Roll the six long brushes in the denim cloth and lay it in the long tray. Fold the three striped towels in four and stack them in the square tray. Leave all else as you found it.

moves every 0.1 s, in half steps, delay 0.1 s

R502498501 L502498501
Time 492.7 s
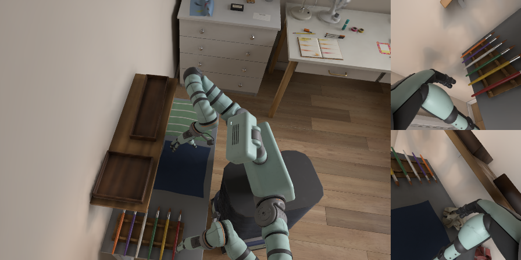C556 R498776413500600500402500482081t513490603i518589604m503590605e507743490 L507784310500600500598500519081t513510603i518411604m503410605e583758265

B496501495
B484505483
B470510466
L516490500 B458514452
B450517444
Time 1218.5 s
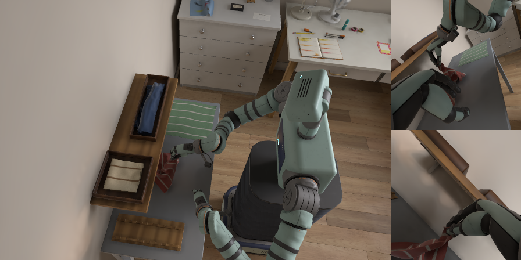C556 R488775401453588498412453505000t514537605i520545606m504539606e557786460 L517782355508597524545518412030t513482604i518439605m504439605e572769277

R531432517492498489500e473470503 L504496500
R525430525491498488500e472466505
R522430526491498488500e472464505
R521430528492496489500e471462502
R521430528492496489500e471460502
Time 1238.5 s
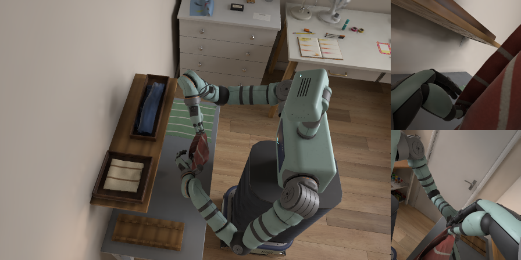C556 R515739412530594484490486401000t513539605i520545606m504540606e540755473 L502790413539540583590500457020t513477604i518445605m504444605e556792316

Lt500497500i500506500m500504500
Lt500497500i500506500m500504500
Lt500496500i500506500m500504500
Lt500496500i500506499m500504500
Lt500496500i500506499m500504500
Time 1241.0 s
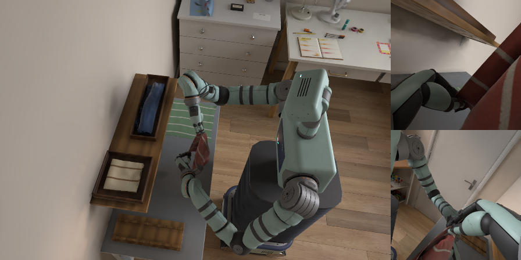C556 R515739412530594484490486401000t513539605i520545606m504540606e540755473 L502790413539540583590500457000t512467605i514457605m503458606e556792316

hold
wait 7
R506498494501500503500 L501494494495504504500
R510500487502500505500 L498488487489506508500
R514502478502500505500 L496482482484510512500
R516504472502502505500 L496478477482514515500
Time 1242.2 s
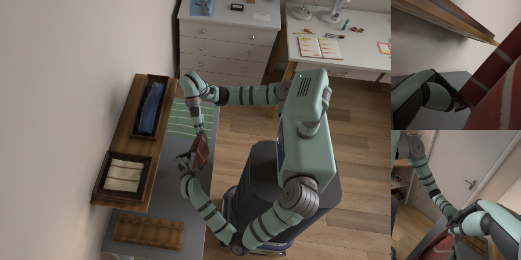C556 R516739411528595484490487401000t513539605i520545606m504540606e540756472 L502789412540545580589501455000t512466605i514457605m503458606e555790314

R516504470502502508500 L496476475481514517500
R518504471502500508500 L496476475480514516500
R518502471502500508500 L495478477480516516500
R517502473502502508500 L495478477479516518500
R518504471501502507500 L496476475479514518500
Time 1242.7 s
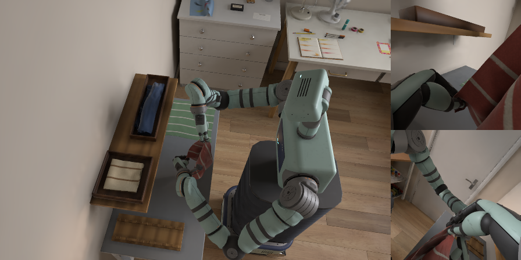C556 R520741403521597486490488401000t513539605i520545606m504540606e540758467 L500785404542564565582505443000t512466605i514457606m503457606e547780309

R518504471501502507500 L496476475480514516500
R518504471502502508500 L495476477480514516500
R518504471502500508500e498498487 L495476477479514518500
R516502472502500508500 L496478477479516518500
R516504472502502508500e498496492 L496478477480516516500
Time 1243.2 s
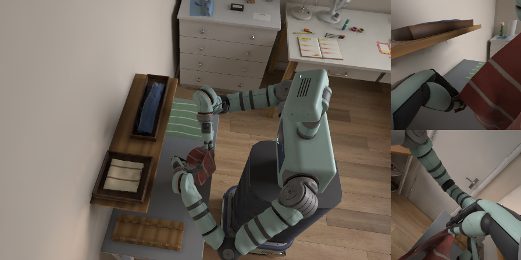C556 R524743393514598488489490401000t513539605i520545606m504540606e540759462 L498779396536583543571505430000t512466605i514457606m503457606e540767305

R516504472501502507500e498494495 L495478477480514516500
R516504472501502507500e499496490 L495478477480514516500
R514506471502502508500e497494489 L495478477480516519500
R514506471503500506500e495488493 L495478477480516519500
R511506472503500506500e495484497 L491478475487516520500
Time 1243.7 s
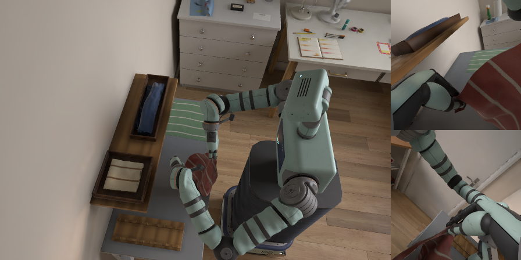C556 R527745386507599490488491401000t513539605i520545606m504540606e539757460 L496775389528593524561502421000t512466605i514457606m503457606e537760303

R509506471502502508500e494484494 L489478474491518520500
R509506468e496490486 L490478472493520521500
R509508468502500505500e497490485 L490478472493520521500
R509508468503500506500e495482488 L489478474493520521500
R506510469503500506500e493478492 L489478475495520522500
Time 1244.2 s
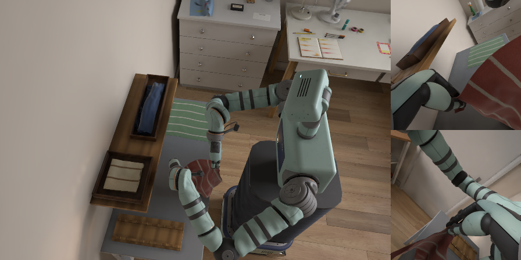C556 R529748377502600493488493401000t513539605i520545606m504540606e538753458 L492770381511599511546505411000t512466605i514457606m503457606e536755301

R506508469503500506500e493478492 L487478474495520522500
R506508469503502506500e494476490 L488478473492520523500
R506508469503502506500e494474490 L488478473492520523500
R506508469501500507500e495474488 L488478473493520521500
R506508469501500507500e496474486 L488480473493520521500
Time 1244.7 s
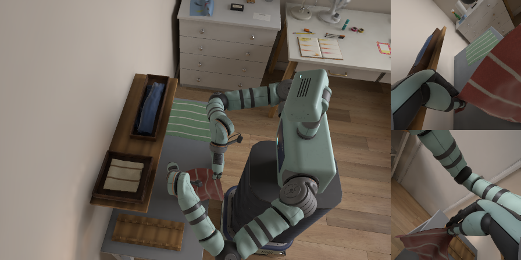C556 R529751368496600497487497401000t513539605i520545606m504539606e536746455 L487765373492600505527507404000t512466605i514457606m503457606e537754298

R506508469503500506500e497470485 L489480474493520521500
R506510469503502506500e497472480 L488480473493520521500
R506508469502502505500e499484477 L488480473495520522500
R506508469502500505500 L488478473495520522500
R505508471503500506500 L489480475493518521500
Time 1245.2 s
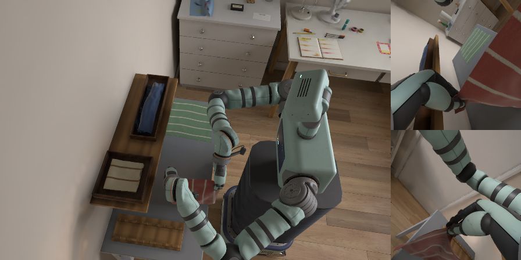C556 R530755359490600500487499401000t513539605i520545606m504539606e535738450 L483760365472596503507505400000t512466605i514457606m503457606e539753296

R504506477502500505500 L491484479493516517500
R505504482500500504500 L494486485495512513500
L498490495
hold
R505496503500500500500
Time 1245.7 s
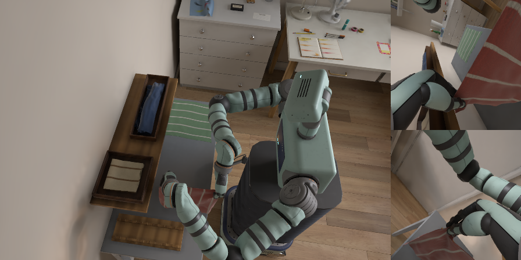C556 R530757353486599502487500401000t513539605i520545606m504539606e536738444 L480757359460591503494500400000t512466605i514457606m503457606e540752294

hold
hold
hold
hold
hold
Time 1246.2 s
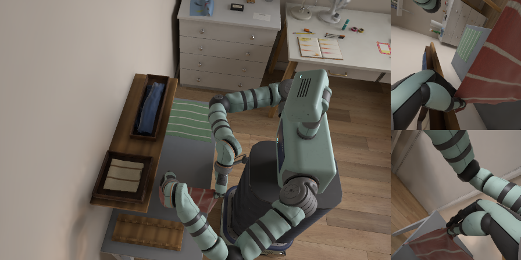C556 R530757353486599502487500401000t513539605i520545606m504539606e536738444 L480757360460591503494500400000t512466605i514457606m503457606e540752294

hold
hold
hold
hold
hold
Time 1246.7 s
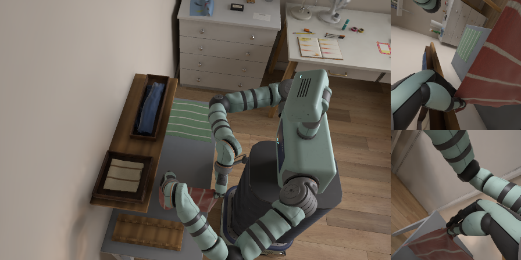C556 R530757353486599502487500401000t513539605i520545606m504539606e536738444 L480757360460591503494500400000t512466605i514457606m503457606e540752294

hold
hold
hold
hold
hold
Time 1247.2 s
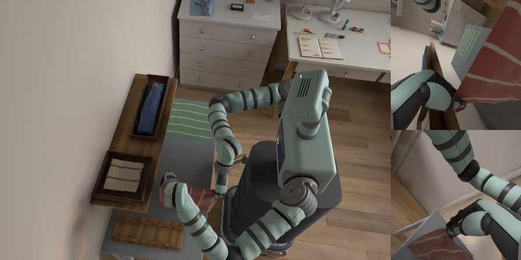C556 R530757353486599502487500401000t513539605i520545606m504539606e536738444 L480757360460591503494500400000t512466605i514457606m503457606e540752294

hold
hold
hold
hold
R506496515 L503498515e492510514
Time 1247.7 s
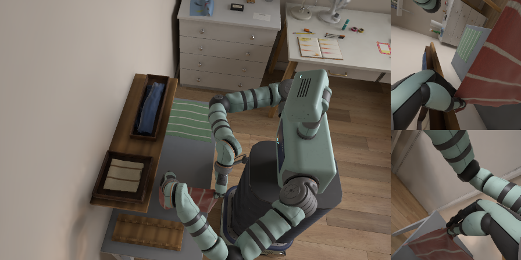C556 R530757353486599502487500401000t513539605i520545606m504539606e536738444 L480757360460591503494500400000t512466605i514457606m503457606e540752294

R507496529 L504496530
R507496545 L507496545
R507496557e494482556 L509496558
R509496562e496478564 L508494564
R511496563e501494560 L510494565
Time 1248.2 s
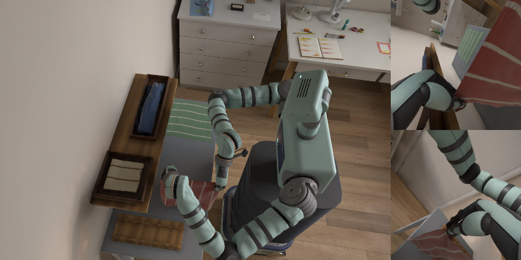C556 R531757361486599501487499401000t513539605i520545606m504539606e534736453 L481757368460591502494500400000t512466605i514457606m503457606e536753299

R511496563e503504557 L511496563
R511496563e505506557 L509496562
R509498562e508506559 L509496562
R509496562e512504557 L509496562
R511496563e514506558 L509496562
